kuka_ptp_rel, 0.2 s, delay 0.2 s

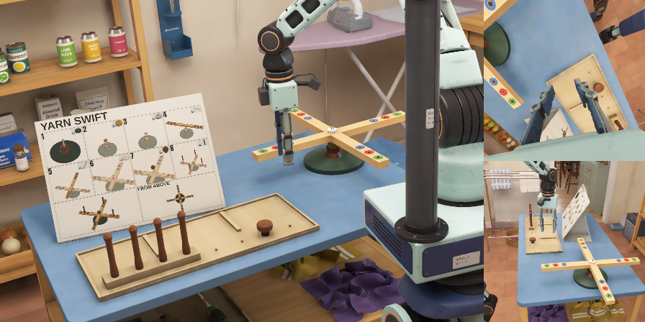R joints 5 36 39 103 -30 51 -36, 476 203 981, 1 -1 -100, -99 10 -1, 51. Torso joints 411. Camera -1073 648 1677, 89 -19 -40, -25 -96 -9

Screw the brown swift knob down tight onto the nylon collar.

PTP_REL {A1 -5.17, A2 0.66, A3 -0.31, A4 2.83, A5 -2.62, A6 -2.76, A7 2.68}
